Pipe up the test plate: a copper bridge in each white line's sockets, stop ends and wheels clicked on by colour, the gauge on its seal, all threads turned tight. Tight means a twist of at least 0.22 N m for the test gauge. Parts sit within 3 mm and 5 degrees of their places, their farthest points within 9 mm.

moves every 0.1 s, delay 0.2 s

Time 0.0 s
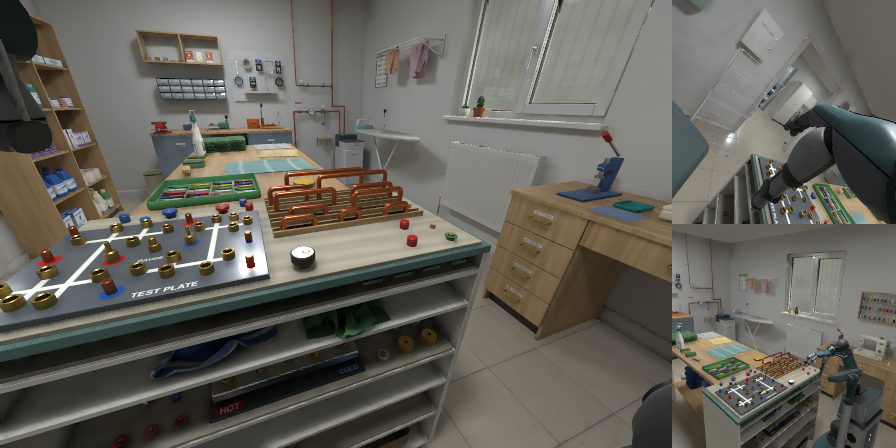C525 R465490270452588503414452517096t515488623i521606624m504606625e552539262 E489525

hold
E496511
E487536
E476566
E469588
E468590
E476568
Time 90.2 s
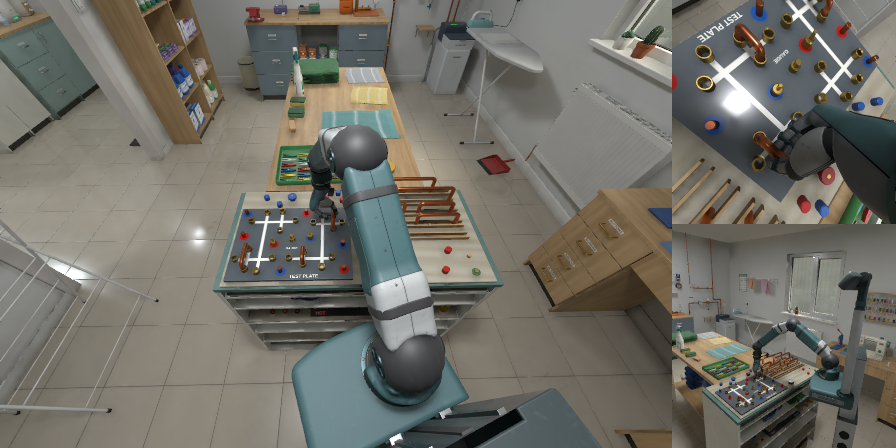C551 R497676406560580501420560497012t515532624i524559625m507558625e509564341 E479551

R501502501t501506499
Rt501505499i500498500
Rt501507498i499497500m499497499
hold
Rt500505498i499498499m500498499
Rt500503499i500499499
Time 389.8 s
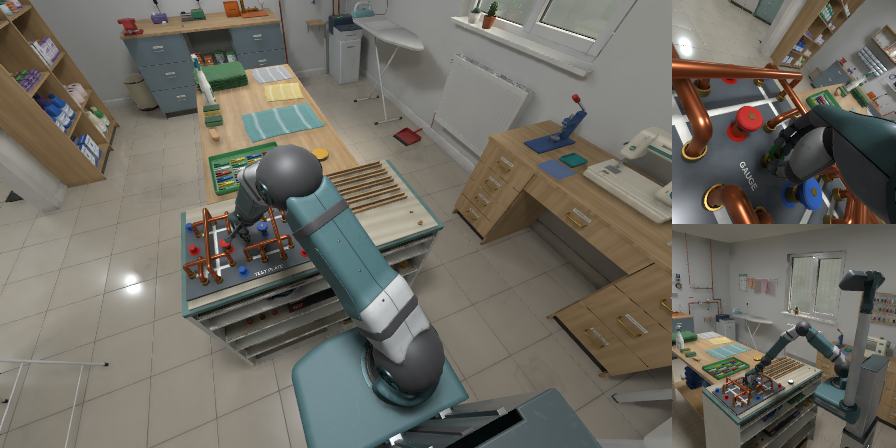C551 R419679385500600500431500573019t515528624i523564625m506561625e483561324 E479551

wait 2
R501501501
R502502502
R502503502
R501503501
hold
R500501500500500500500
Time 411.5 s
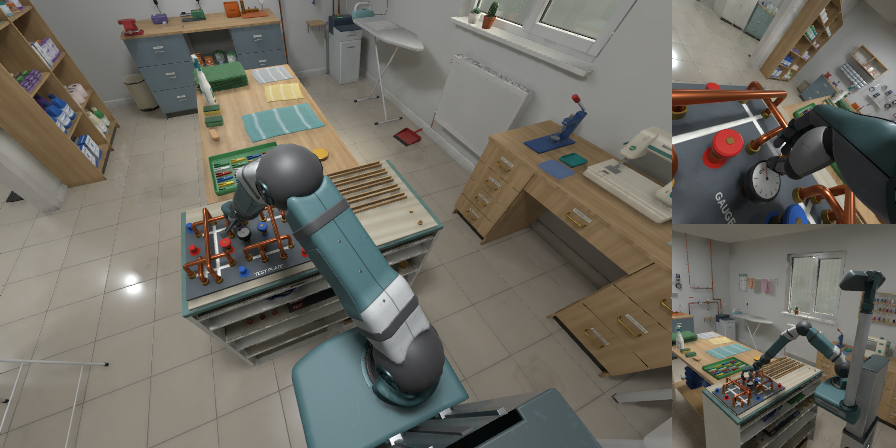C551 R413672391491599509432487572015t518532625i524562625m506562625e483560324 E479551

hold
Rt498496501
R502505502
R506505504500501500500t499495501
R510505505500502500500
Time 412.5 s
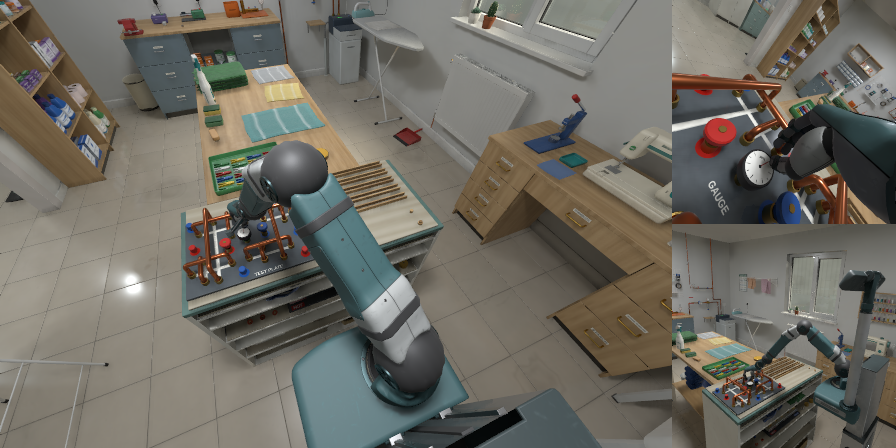C551 R418672393491599510434486573011t515536623i524562625m506562625e484560324 E479551

R507504490t498489502
R504504489t499489502
R501505489500499500500t500489502
R498505488500498499500
R495505489499498499500t501489503
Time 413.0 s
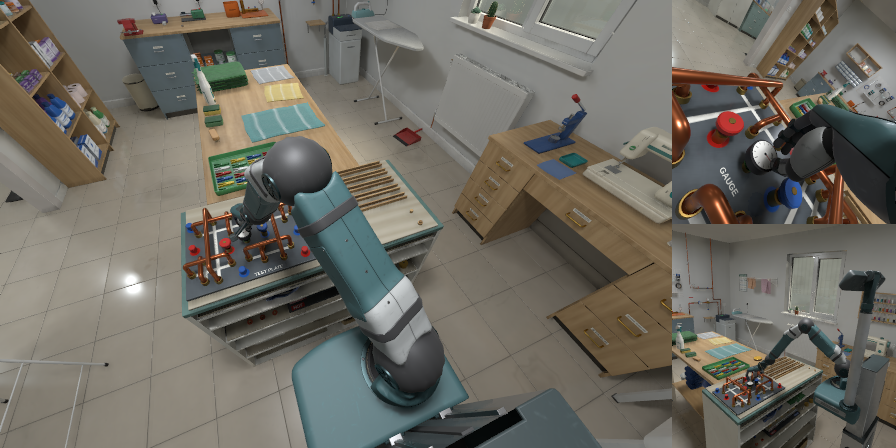C551 R421672388490599511434486573014t513533623i524562625m506562625e486557323 E479551

R492505491499498500500
R490505493500498500500t502490502
R490506495t503491502
R490506499499499500500t504493502
R489507502t505494501
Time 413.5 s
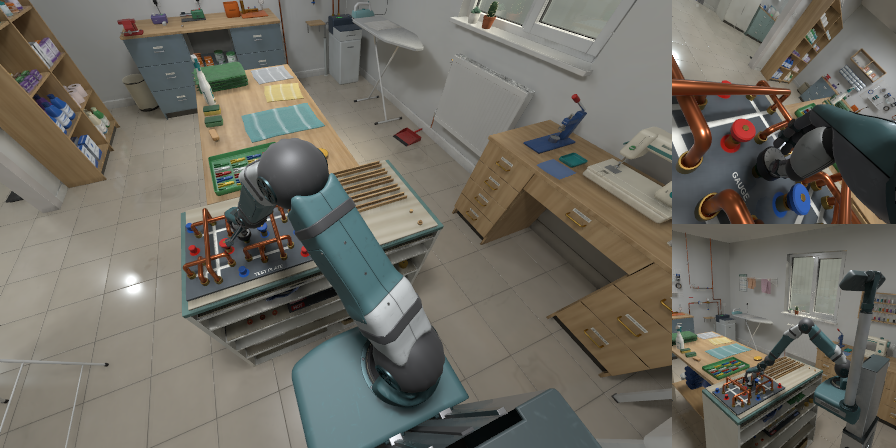C551 R417672385490599510431486571018t512529625i524562625m506562625e485556321 E479551

R490507504t506496501
R492507506t505498500
R494507509t504499500
R497507511501501501500t503500500
R500507511t501502500
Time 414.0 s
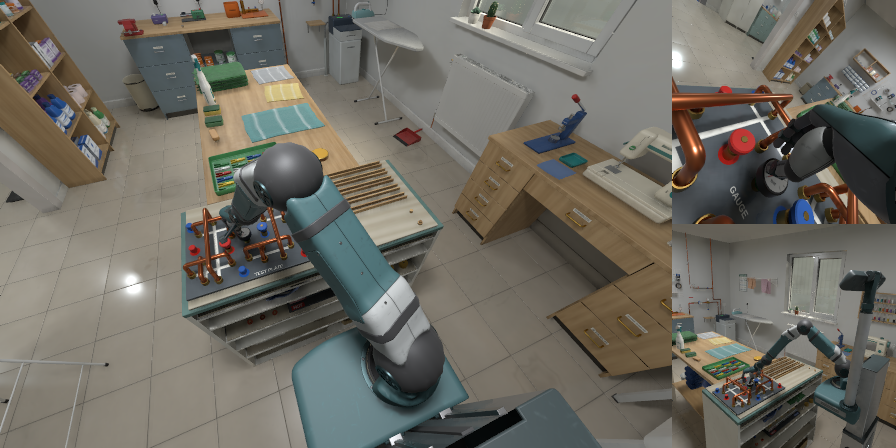C551 R413672387491599509430487570022t516526625i524562625m506562625e482559322 E479551

R503507511500502500500t499502500
R506507511500502500500t497502500
R509506509500502500500t496501500
R511506507501502500500t495500500
R512505504501502500500t494498501
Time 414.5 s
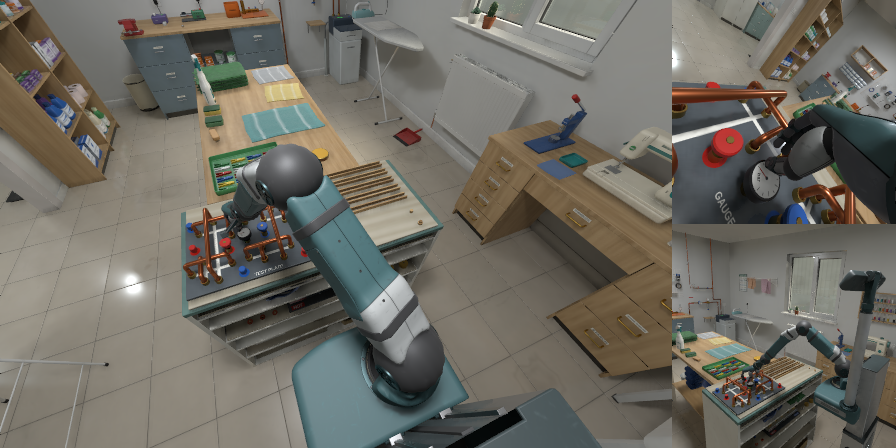C551 R414672392491599510432487572016t520531624i524562625m506562625e483561324 E479551

R513505501t493497501
R512504498500501500500t493494501
R511504495t493492502
R509504493t495490502
R507504491t496489502
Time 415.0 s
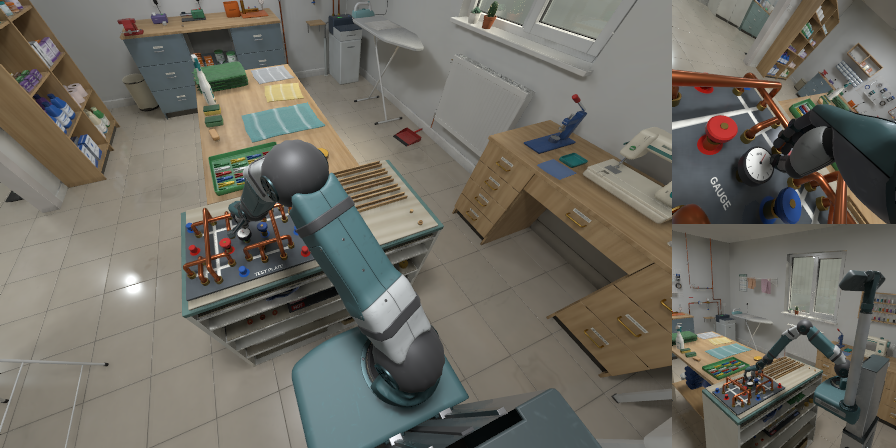C551 R419673392491599510434486574010t515537623i524562625m506562625e485559324 E479551

R504504489500499500500t498488502
R501504489t499488502
R498504489499498499500t500488502
R495505489t501488502
R493505491500498500500t502489502
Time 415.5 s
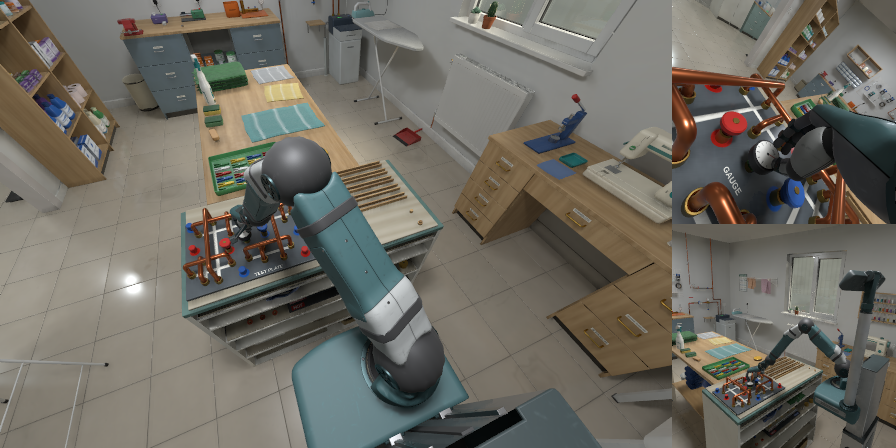C551 R421673388490599511433485573013t512535623i524562625m506562625e486557322 E479551

R491505493500498500500t504490502
R490505495t505491502
R489505498499499500500t506492502
R489506501t507494502
R491506503t508497502
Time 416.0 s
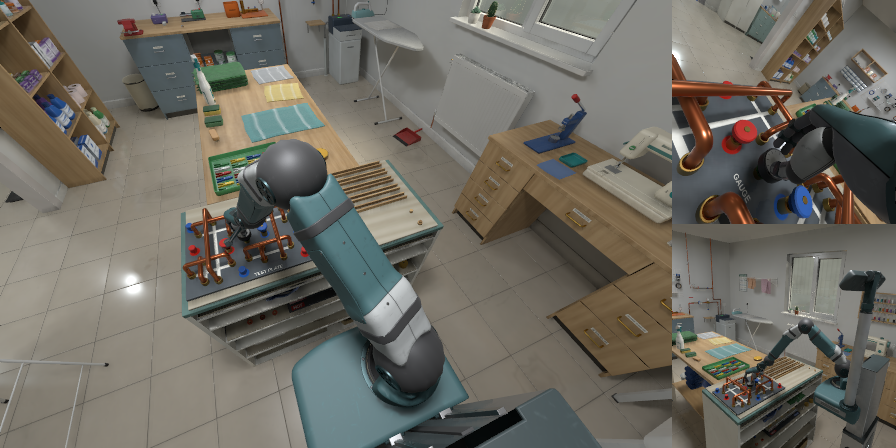C551 R417672385490599510430486570018t510529624i524562625m506562625e484557321 E479551

R494507502t508500501
Rt508504501
Rt507506500
Rt506507499
Rt505507499
